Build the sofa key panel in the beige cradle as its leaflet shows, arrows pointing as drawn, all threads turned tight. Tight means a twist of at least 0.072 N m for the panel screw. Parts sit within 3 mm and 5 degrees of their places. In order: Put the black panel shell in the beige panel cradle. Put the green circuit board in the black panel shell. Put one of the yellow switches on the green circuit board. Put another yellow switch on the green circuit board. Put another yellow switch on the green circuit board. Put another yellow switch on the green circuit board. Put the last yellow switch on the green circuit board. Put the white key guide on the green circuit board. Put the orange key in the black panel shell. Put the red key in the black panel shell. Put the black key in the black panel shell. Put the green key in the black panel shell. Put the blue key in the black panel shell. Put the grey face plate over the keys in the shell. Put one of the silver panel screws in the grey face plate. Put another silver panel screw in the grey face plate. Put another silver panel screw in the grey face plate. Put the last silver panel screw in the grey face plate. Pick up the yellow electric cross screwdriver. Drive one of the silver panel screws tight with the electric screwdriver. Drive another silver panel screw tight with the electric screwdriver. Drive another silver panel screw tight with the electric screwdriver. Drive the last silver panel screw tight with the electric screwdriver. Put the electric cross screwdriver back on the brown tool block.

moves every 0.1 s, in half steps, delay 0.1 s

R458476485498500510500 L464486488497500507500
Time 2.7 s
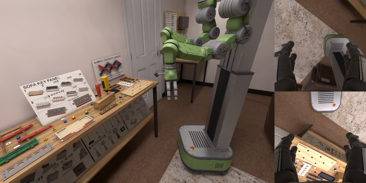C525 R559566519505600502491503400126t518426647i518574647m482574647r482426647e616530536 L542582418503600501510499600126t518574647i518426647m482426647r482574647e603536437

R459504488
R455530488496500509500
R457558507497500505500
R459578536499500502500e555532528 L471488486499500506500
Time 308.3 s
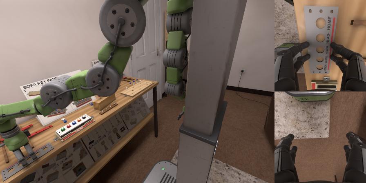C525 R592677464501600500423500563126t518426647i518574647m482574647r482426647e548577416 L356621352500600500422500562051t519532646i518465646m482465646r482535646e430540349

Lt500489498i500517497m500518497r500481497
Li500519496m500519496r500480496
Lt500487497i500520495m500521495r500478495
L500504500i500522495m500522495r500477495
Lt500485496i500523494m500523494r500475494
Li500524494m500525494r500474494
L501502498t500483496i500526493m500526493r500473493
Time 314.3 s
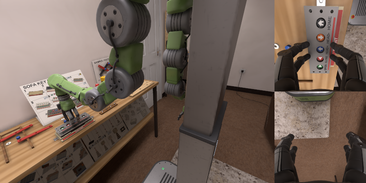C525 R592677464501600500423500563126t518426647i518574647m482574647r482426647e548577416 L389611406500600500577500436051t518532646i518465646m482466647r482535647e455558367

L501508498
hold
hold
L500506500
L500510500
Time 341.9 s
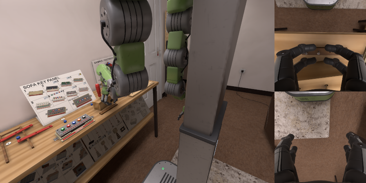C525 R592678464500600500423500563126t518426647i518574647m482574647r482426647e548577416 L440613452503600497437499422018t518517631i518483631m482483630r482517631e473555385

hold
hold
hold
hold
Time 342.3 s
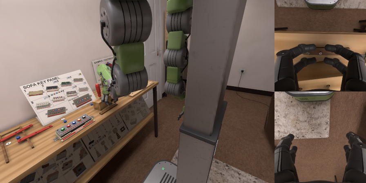C525 R592678464500600500423500563126t518426647i518574647m482574647r482426647e548577416 L440613452503600498437500422018t518517631i518483631m482483630r482517631e473556385

L498520499
L498538499
L499538497
L499528497
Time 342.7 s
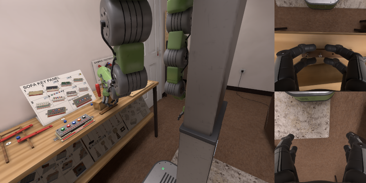C525 R592678464500600500423500563126t518426647i518574647m482574647r482426647e548577416 L440618452503600497437500422018t518517631i518483631m482483630r482517631e473557385

L501516498
hold
hold
Lt500497500i500503500m500502500r500497500
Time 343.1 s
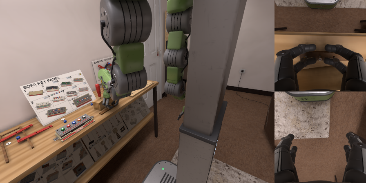C525 R592678464500600500423500563126t518426647i518574647m482574647r482426647e548577416 L440620452503600498438500422018t518517631i518483631m482483630r482517631e473558385

L498502499500502500500t500495500i500505500m500505500r500495500
Lt500495500i500505500r500495500
Lt500496500i500505500m500505500r500495500
Lt500497500i500505500m500505500r500495500
Lt500497500i500505500m500505500r500495500
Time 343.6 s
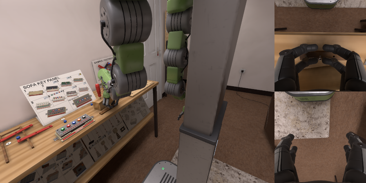C525 R592678464500600500423500563126t518426647i518574647m482574647r482426647e548577416 L440620452503600498437500422007t518511631i518488631m482488630r482511631e473557385

Lt500497500i500505500m500505500r500495500
Lt500496500i500505500m500500499r500499500
Lt500496500m500500499
Lt500496500m500500499
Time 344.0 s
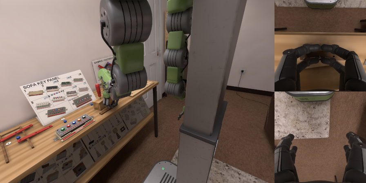C525 R592678464500600500423500563126t518426647i518574647m482574647r482426647e548577416 L440620452503600498437500422000t518508631i518494631m482490631r482509632e473557385

Lt500499498i500503497m500505498r500495497
Lt500500498
Lt500499498i500505497m500506498r500494497
Lm500506498
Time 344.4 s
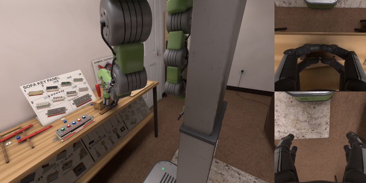C525 R592678464500600500423500563126t518426647i518574647m482574647r482426647e548577416 L440620452503600498437500422000t518507630i518494630m482490631r482509632e473557385

hold
hold
L501500498
L501498498
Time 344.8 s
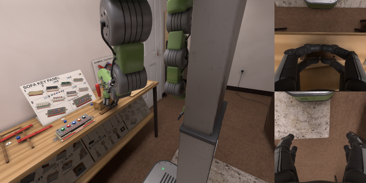C525 R592678464500600500423500563126t518426647i518574647m482574647r482426647e548577416 L440620452503600498437500422000t518508630i518495630m482490631r482509632e473557385

L500496500
L500494500t500499499i500503498
L501492498
L501492498
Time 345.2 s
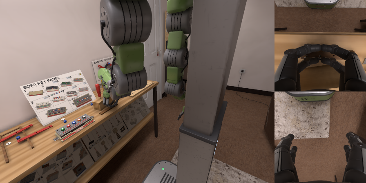C525 R592678464500600500423500563126t518426647i518574647m482574647r482426647e548577416 L440619452503600498437500422000t518508630i518495630m482490632r482509632e473557385

L501488498i500502499
L499480497
L497466492501504498500
Re494500493 L492454483500514500500e499474493
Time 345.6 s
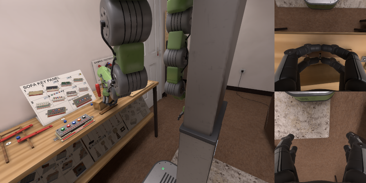C525 R592678464500600500423500563126t518426647i518574647m482574647r482426647e548577416 L440615452503600498437500423000t518508630i518495630m482490632r482509632e473556384

L486458460500534500500
L474470433500554500500
L463482414500568500500
L453490407500574500500
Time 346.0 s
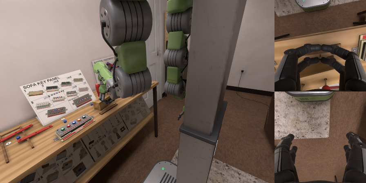C525 R592678464500600500423500563126t518426647i518574647m482574647r482426647e548577416 L436606442502600498417501444000t518508630i518495630m482490632r482509632e474554376

L443496409497578501500
L433500416497578501500
L423502429499576502500
L414504442499576502500
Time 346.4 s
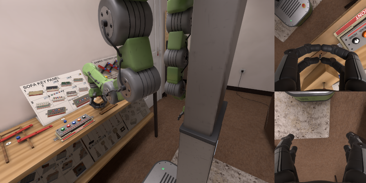C525 R592677464500600500423500563126t518426647i518574647m482574647r482426647e548577416 L423605424501600497400501497000t518508630i518495630m482490632r482509632e472552367

L408508466499574502500
L410512489499570502500
L423512508499560502500
L441510519499546502500
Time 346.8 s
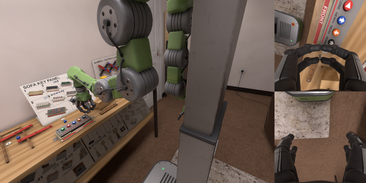C525 R592677464500600500423500563126t518426647i518574647m482574647r482426647e548577416 L407606418499600497410501543000t518508630i518495630m482490632r482509632e465549369

L459508521499528502500
L475506517501512503500
L486504511
L493504506502500501500
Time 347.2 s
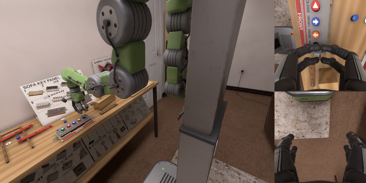C525 R592678464501600500423500563126t518426647i518574647m482574647r482426647e548577416 L396607422498600497422501563000t518508630i518495630m482490632r482509632e457546375

L497504501
hold
hold
hold
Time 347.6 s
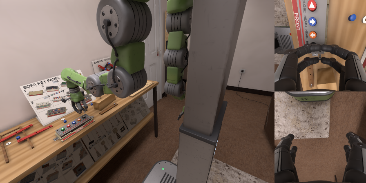C525 R592677464501600500423500563126t518426647i518574647m482574647r482426647e548577416 L396608423498600497422500563000t518508630i518495630m482490632r482509632e456546375

L501512498
L501522498t500499499
L501522498
L498514499
L498510499
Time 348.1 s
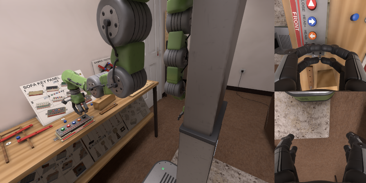C525 R592677464501600500423500563126t518426647i518574647m482574647r482426647e548577416 L396611423498600497422500563000t518508630i518495630m482490632r482509632e456547375

L501510498
L503508499
L501508498
hold
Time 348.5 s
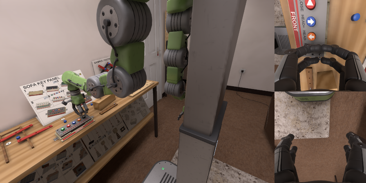C525 R592677464500600500423500563126t518426647i518574647m482574647r482426647e548577416 L395612423498600498422500563000t518508630i518495630m482490632r482509632e456547375

hold
hold
hold
L501500498
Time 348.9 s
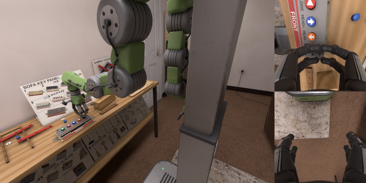C525 R592678464500600500423500563126t518426647i518574647m482574647r482426647e548577416 L395612423498600498422500563000t518508630i518495630m482490632r482509631e456547375

L503494499
hold
hold
L501504498
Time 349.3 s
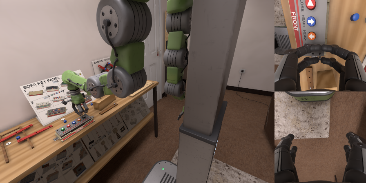C525 R592677464501600500423500563126t518426647i518574647m482574647r482426647e548577416 L395611423498600498422500563000t518508630i518495630m482490632r482509632e456547375

L500508500r500494497
L500510500
L500508500
L501508498
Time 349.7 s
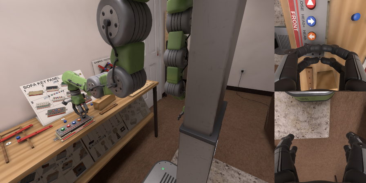C525 R592677464500600500423500563126t518426647i518574647m482574647r482426647e548577416 L395612423498600498422500563000t518508630i518495630m482490632r482509632e456547375

hold
hold
L501506498
hold
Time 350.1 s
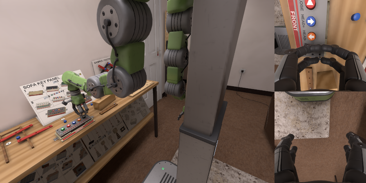C525 R592678464500600500423500563126t518426647i518574647m482574647r482426647e548577416 L395612423498600498422500563000t518508630i518495630m482490632r482509631e456547375

hold
hold
hold
L501500498
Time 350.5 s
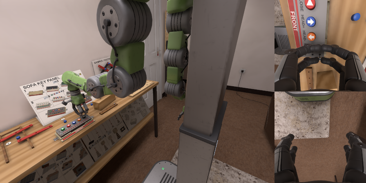C525 R592677464500600500423500563126t518426647i518574647m482574647r482426647e548577416 L395612423498600498422500563000t518508630i518495630m482490632r482509631e456547375

L501494498
L502494501
hold
L502504501
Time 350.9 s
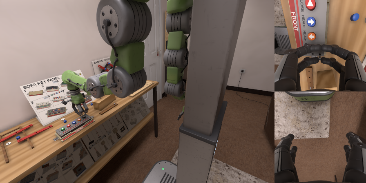C525 R592677464501600500423500563126t518426647i518574647m482574647r482426647e548577416 L396611423498600498422500563000t518508630i518495630m482490632r482509632e456547375

L500508500
L500510500
L501510498
Lt500498499
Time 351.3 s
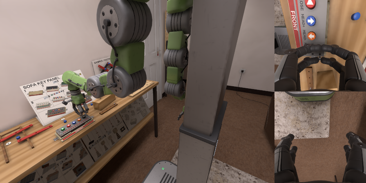C525 R592677464500600500423500563126t518426647i518574647m482574647r482426647e548577416 L396612423498600498422500563000t518508630i518495630m482490632r482509632e456547375

hold
hold
L501500498
Re494500493 L501494498e500484500
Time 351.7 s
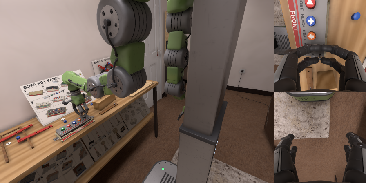C525 R592678464500600500423500563126t518426647i518574647m482574647r482426647e548577416 L396612423498600498422500563000t518508630i518495630m482490632r482509632e456547375

L499494497
L499500497
L499504497
L499508497
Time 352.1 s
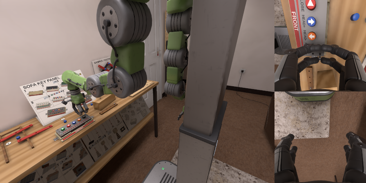C525 R592677464501600500423500563126t518426647i518574647m482574647r482426647e547577416 L395611423498600497422500563000t518508630i518495630m482490632r482509632e456546375

L499510497
L500508500
L500504500
hold
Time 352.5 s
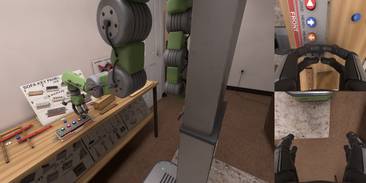C525 R592677464501600500423500563126t518426647i518574647m482574647r482426647e547577416 L395613423498600498422500563000t518508630i518495630m482490632r482509632e456547375

hold
hold
L501506498
L501508498499500502500
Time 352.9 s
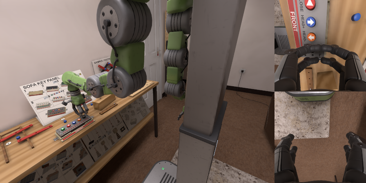C525 R592677464500600500423500563126t518426647i518574647m482574647r482426647e547577416 L395613422498600498422500563000t518508630i518495630m482490632r482509632e456547375

L501508498
L503506499
hold
L500502500t500499499
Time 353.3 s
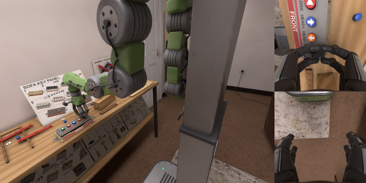C525 R592677464501600500423500563126t518426647i518574647m482574647r482426647e547577416 L396614422497600497422500563000t518508630i518495630m482490632r482509632e456547375

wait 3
Lt500501500i500499499m500503498r500497498
Lt500505500i500493500m500498498r500502498
Lt500508501i500489500m500495499r500506499
Lm500494499r500507499
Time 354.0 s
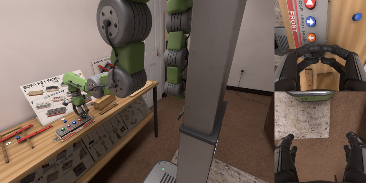C525 R592677464501600500423500563126t518426647i518574647m482574647r482426647e547577416 L395614422497600497422500563003t518511630i518492630m482490631r482509631e456547375

hold
Lt500501500m500498500
Lr500501500
L501500498t500499500
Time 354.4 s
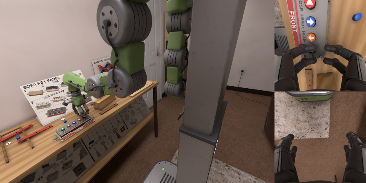C525 R592677464501600500423500563126t518426647i518574647m482574647r482426647e547577416 L395614422497600497422500563016t518516631i518484630m482484631r482516630e456547375

L501488498
L501476498
L500482500
hold
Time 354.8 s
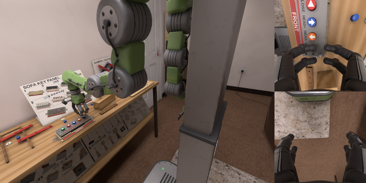C525 R592677464500600500423500563126t518426647i518574647m482574647r482426647e547577416 L395610422497600497422500563015t518515631i518484630m482484631r482516630e457546375

hold
L527498495500482500500t500502500i500499500m500499500r500501500
L555494490500464500500
L582494490500448500500
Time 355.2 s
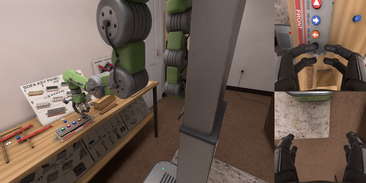C525 R592677464501600500423500563126t518426647i518574647m482574647r482426647e547577416 L399610422498600497417500556016t518516631i518484630m482484631r482516630e458547374

L597494495500436500500m500499500
L602498512501430498500
L598502535501428498500
L587508556499428497500
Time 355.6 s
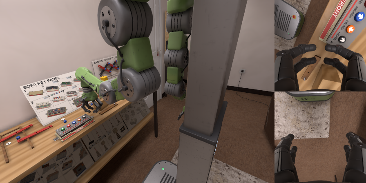C525 R592677464500600500423500563126t518426647i518574647m482574647r482426647e547577416 L422608424499600497400499506018t518517631i518483630m482483631r482517630e472553368

L576512573499428497500
L567514584501428498500
L559514587501428498500
L551512584501434498500
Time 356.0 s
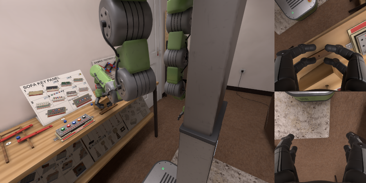C525 R592678464501600500423500563126t518426647i518574647m482574647r482426647e547577416 L436611441501600496411499454018t518517631i518483630m482483631r482517630e474555377

L544512576503440499500
L535510563503450499500
L527508550503462499500
L520506538502478501500
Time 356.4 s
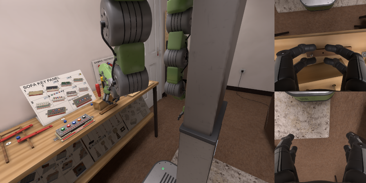C525 R592678464500600500423500563126t518426647i518574647m482574647r482426647e547577416 L444612454503600497432499427018t518517631i518483630m482483631r482517630e474555385

L514506526
L508504517
L505504509
hold
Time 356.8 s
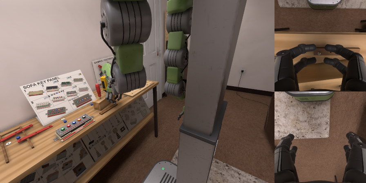C525 R592678464500600500423500563126t518426647i518574647m482574647r482426647e547577416 L446613460502600497437499422018t518517631i518483630m482483631r482517630e474554390

hold
hold
hold
L500520500
L500536500501500498500
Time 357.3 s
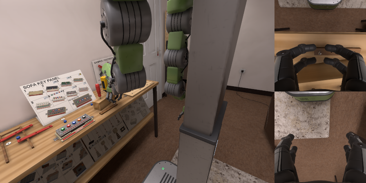C525 R592678464500600500423500563126t518426647i518574647m482574647r482426647e547577416 L446614460502600498437500423018t518517631i518483630m482483631r482517630e474554390

L500538500
L498528499
hold
L500506500
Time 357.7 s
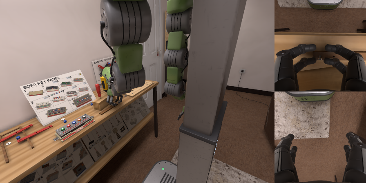C525 R592678464500600500423500563126t518426647i518574647m482574647r482426647e547577416 L446620460503600498437500423018t518517631i518483630m482483631r482517630e474555390

hold
L501502498t500497500i500503500m500503500r500497500
Lt500494500i500505500m500505500r500495500
hold
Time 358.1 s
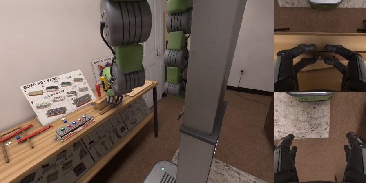C525 R592678464500600500423500563126t518426647i518574647m482574647r482426647e547577416 L446620460503600498437500423014t518515631i518485630m482485631r482515630e474555390

Lt500496500i500505500m500505500r500495500
Lt500497500i500505500m500505500r500495500
Lt500497500i500505500m500505500r500495500
Lt500497500i500505500m500505500r500495500
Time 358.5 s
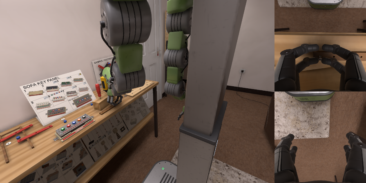C525 R592678464500600500423500563126t518426647i518574647m482574647r482426647e547577416 L446620460503600498437500423004t518510631i518490630m482490631r482510631e474555390

Lt500496500i500505500m500500499r500500499
Lt500496500m500500499r500500499
Lt500500499i500501499m500503498r500497498
Lt500500498i500503498m500505498r500495498
Lt500500498
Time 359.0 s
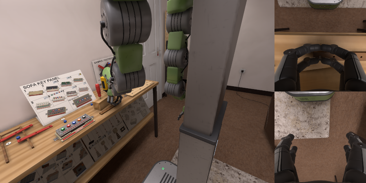C525 R592678464500600500423500563126t518426647i518574647m482574647r482426647e547577416 L446620460503600498437500423000t518508630i518494630m482490631r482509631e474555390

hold
Li500502499
L499500497
L499498497
L500496500
L500494500
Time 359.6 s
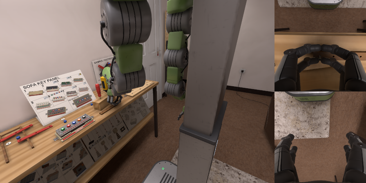C525 R592678464500600500423500563126t518426647i518574647m482574647r482426647e547577416 L446620460503600498437500422000t518508630i518495630m482490631r482509631e474555390

L500492500
L499490497
L499486497
L499480497
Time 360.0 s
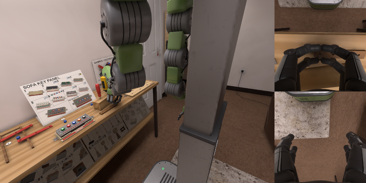C525 R592678464500600500423500563126t518426647i518574647m482574647r482426647e547577416 L446617460503600498437500422000t518508630i518495630m482490631r482509631e474555390

L499468493500502500500
L496458485502508501500
Re494500493 L490460464500528500500e503482475
Re494502493 L482468439500546500500e503482460
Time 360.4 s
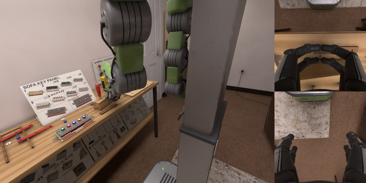C525 R592678464500600500423500563126t518426647i518574647m482574647r482426647e547577416 L445609457503600498430501429000t518508630i518495630m482490631r482509631e474553387

L475480417500560500500
L468490408500566500500
L461494404497568501500
L454496406497570501500
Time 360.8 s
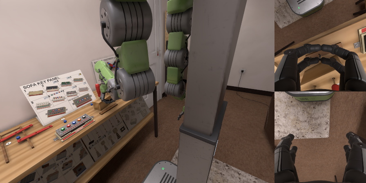C525 R592677464500600500423500563126t518426647i518574647m482574647r482426647e547577416 L439605438502600498406501467000t518508630i518495630m482490631r482509631e476553373

L447500411499570502500
L440502415499570502500
L433504422497570501500
L428506433497568501500
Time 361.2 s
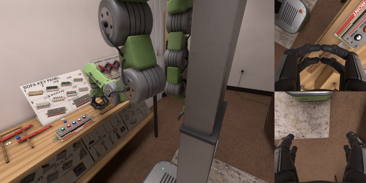C525 R592678464500600500423500563126t518426647i518574647m482574647r482426647e547577416 L426604421500600498402500518000t518508630i518495630m482490631r482509631e476551364

L424508451499562502500
L425512472499556502500
L436514490499546502500
L448512502499536502500
